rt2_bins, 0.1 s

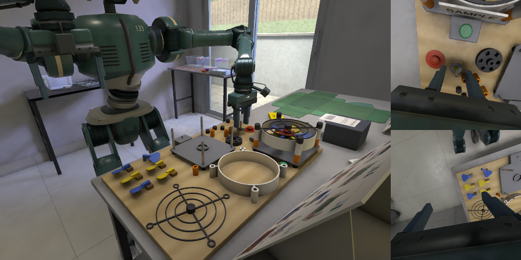R 353 -222 286, 0 0 -100, 0 100 0, 110. L 403 298 64, 0 0 -100, 0 -100 0, 43. Base. Camera 912 -298 394, -73 54 -42, 61 79 -4

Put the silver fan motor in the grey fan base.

0 128 128 128 128 128 128 0 128 128 123 128 128 128 156 128 128 128
